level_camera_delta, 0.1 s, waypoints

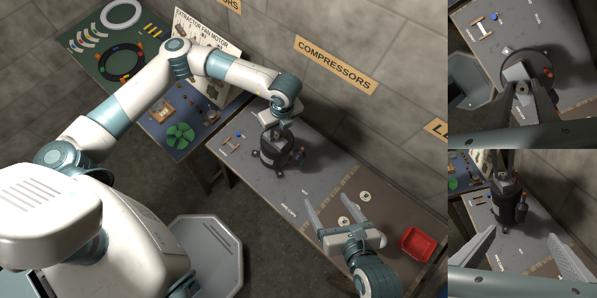R 224 782 159, -12 61 78, 99 0 15, 96. L 102 819 400, 0 100 0, 91 0 42, 33. Base. Camera 1068, -9 91 40, 100 10 0

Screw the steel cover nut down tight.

R500500500499501500500 L500501499500502500467 B500500500
